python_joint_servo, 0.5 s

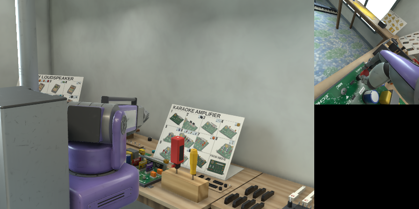R joints -33 79 129 38 -79 -83, 482 415 75, -10 -5 -99, -34 94 -1, 13, tips 14 33 122, 24 61 122, 6 63 123, -8 28 65, -17 31 56. Torso joints 690. Base. Camera -525 -779 646, 72 67 -21, 68 -73 3
arm.servo_j([-0.572, 1.381, 0.129, 0.655, -1.373, -1.445])
arm.gripper.move(0.013)
arm.move_thumb(0.014, 0.033, 0.122)
arm.move_index(0.024, 0.061, 0.122)
arm.move_middle(0.006, 0.063, 0.123)
arm.move_ring(-0.008, 0.028, 0.065)
arm.move_little(-0.017, 0.031, 0.056)
torso.move(0.690)
base.move(0.000, 0.000, 0.000)

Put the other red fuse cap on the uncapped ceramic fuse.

arm.servo_j([-0.571, 1.376, 0.126, 0.650, -1.361, -1.453])
arm.gripper.move(0.000)
arm.move_thumb(0.014, 0.043, 0.118)
arm.move_index(0.023, 0.058, 0.122)
arm.move_middle(0.006, 0.055, 0.120)
arm.move_ring(-0.008, 0.029, 0.063)
arm.move_little(-0.016, 0.031, 0.057)
